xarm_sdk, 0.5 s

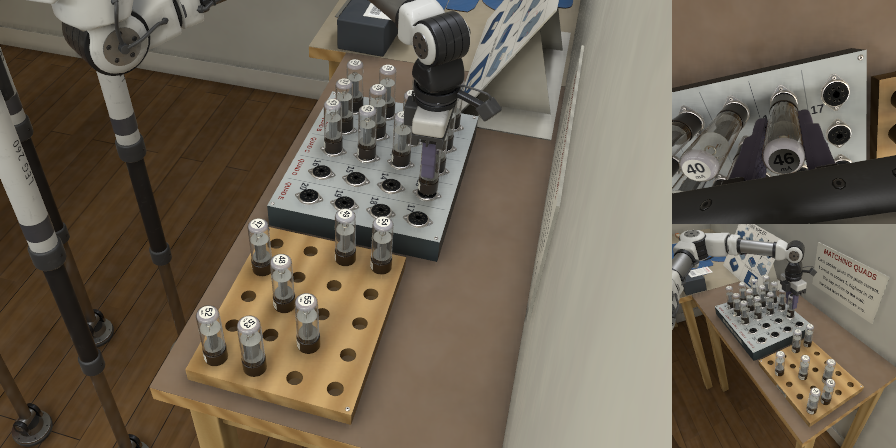R 755 43 107, 1 1 -100, -1 -100 -1, 29. Base. Camera 879 -885 861, -21 69 -69, 96 28 -1
arm.set_servo_cartesian([754.9, 43.0, 106.6, -179.6, -0.7, -0.4])
arm.set_gripper_position(228)
base.move(0.0, 0.0, 0.0)

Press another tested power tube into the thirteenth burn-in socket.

arm.set_servo_cartesian([754.8, 42.9, 93.9, -179.6, -0.7, -0.4])
arm.set_gripper_position(166)
base.move(0.0, -0.1, 0.0)
